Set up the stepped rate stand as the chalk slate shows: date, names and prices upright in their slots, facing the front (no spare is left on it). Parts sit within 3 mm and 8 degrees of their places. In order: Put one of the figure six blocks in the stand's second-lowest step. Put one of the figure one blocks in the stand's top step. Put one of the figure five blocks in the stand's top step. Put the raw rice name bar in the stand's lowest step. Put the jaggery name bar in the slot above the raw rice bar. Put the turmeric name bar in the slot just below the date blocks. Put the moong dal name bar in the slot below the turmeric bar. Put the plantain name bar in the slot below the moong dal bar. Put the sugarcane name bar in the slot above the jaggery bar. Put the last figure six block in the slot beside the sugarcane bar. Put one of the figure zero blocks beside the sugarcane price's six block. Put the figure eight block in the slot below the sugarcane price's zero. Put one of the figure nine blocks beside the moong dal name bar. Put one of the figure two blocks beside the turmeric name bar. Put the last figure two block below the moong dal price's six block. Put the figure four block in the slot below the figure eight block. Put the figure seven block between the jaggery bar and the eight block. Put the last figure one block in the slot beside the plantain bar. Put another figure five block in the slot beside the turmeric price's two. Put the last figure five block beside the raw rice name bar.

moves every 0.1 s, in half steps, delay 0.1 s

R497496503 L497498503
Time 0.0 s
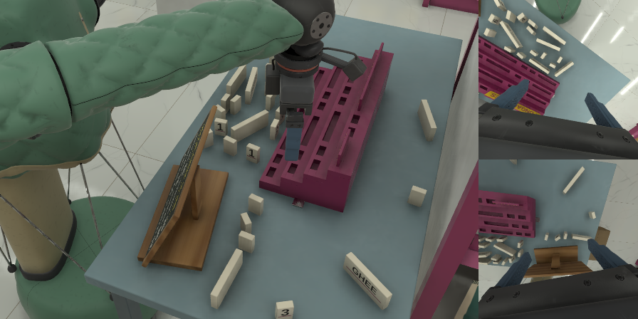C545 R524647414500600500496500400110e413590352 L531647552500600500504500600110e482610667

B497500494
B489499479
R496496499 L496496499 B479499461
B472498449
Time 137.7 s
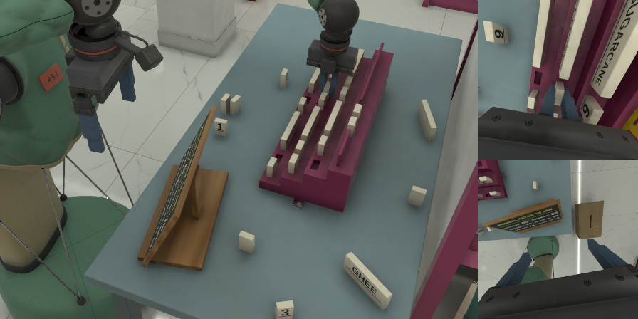C545 R455633404500600500477500403110e343594347 L558705517500600500593500463016e506621629

hold
L498492501
L498470501
L491448501500502500500
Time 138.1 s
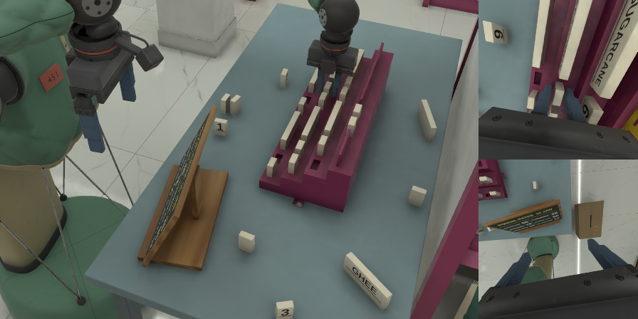C545 R456633404500600500477500403110e343594347 L558704517500600500593500463027e506620629

L459438490500512500500e491472496
L424444478500526500503e490470494
L401470470500550500500
L392496467500570500500
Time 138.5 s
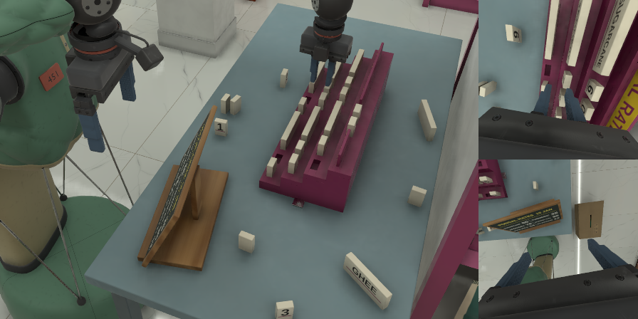C545 R455633404500600500477500403110e343594347 L548693513500600500588500452030e503615630

L392512467500580500500
L394512467500582500500e513510483
L392512467498584501500e514510477
L392510467498582501500e516512472
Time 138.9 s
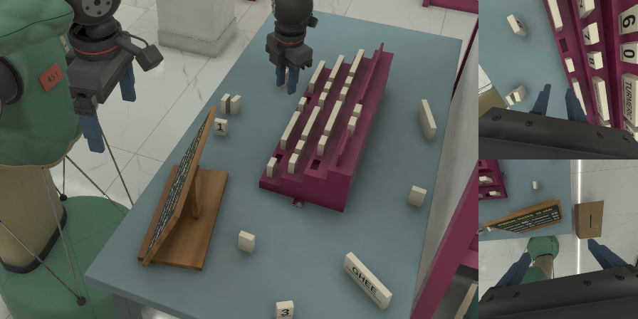C545 R456633404500600500477500403110e344594347 L526695506501600500547500412030e505616628

L390512468501582502500e520514467
L390512468500580500500e520512460
L395516469500564500500e521510457
L406520472498546501500e520510455
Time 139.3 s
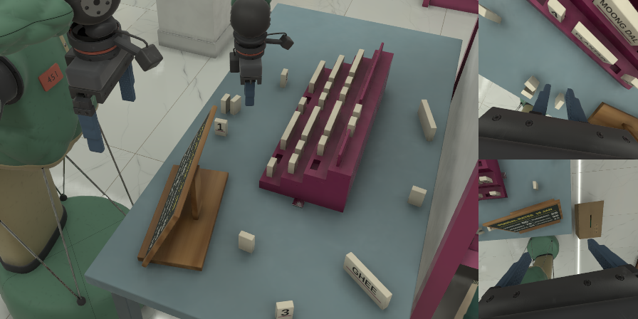C545 R455633404500600500477500403110e344594347 L503698499501600500491500400030e508617621

L440526482499524503500
L470530492
L491522501
hold
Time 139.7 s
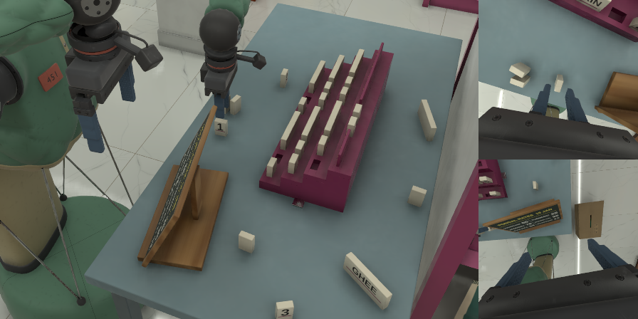C545 R456633404500600500477500403110e344594348 L492704495500600500476500403030e510619616

hold
hold
hold
hold
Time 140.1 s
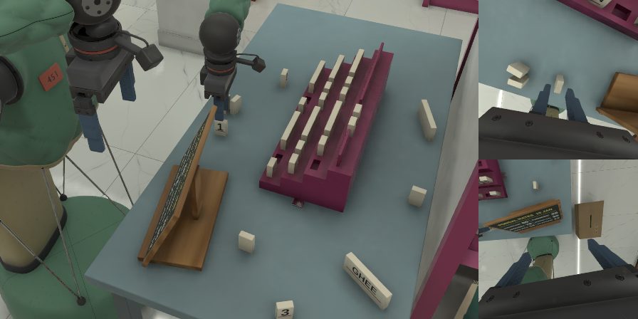C545 R455633404500600500477500403110e343594347 L492705495500600500476500403030e510619616

L497510502499506498500
L494524501499510498500
L494536501500508500500
L496540500
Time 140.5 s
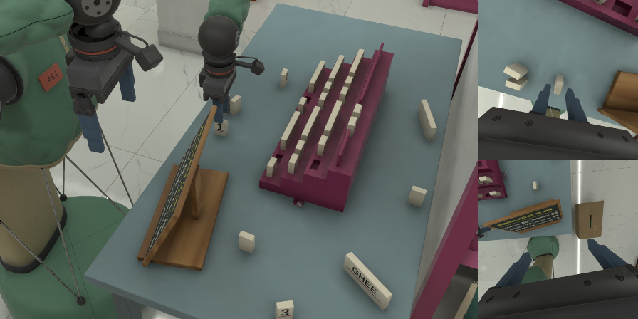C545 R455633404500600500477500403110e344594348 L492708495500600500472500404030e512622615

L497536502
L498526504500500500470
L499512503
hold
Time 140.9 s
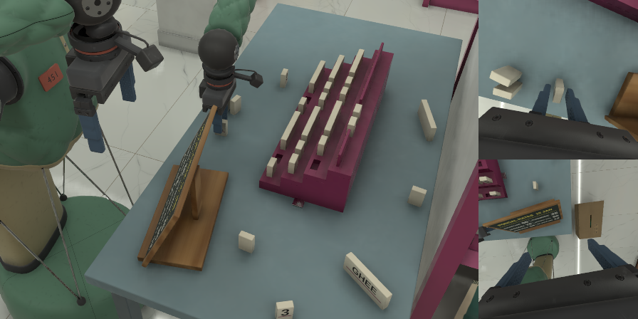C545 R456633404500600500477500403110e344594348 L492715495500600500471500404030e513625614

hold
hold
hold
L499494503e500496496
L499474503
